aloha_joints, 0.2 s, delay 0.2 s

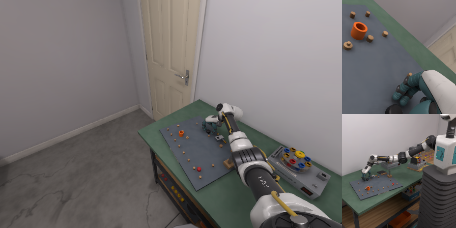R joints 40 36 51 53 -69 -47, 558 -503 890, 0 1 -100, 93 36 0, 37, tips 15 21 124, 24 73 125, 6 73 126, -10 40 66, -21 39 60. Torso joints 409. Base. Head -22 38. Camera 76 -38 1524, 72 -29 -62, -38 -93 0
[0.694, 0.624, 0.887, 0.930, -1.201, -0.817, 0.39, 0.015, 0.021, 0.124, 0.024, 0.073, 0.125, 0.006, 0.073, 0.126, -0.010, 0.040, 0.066, -0.021, 0.039, 0.060, 0.409, 0.000, 0.000, 0.000, -0.386, 0.663]

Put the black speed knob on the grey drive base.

[0.693, 0.623, 0.886, 0.929, -1.198, -0.819, 0.32, 0.015, 0.026, 0.124, 0.023, 0.068, 0.125, 0.006, 0.067, 0.126, -0.010, 0.040, 0.065, -0.021, 0.039, 0.060, 0.409, 0.000, 0.000, 0.000, -0.385, 0.663]
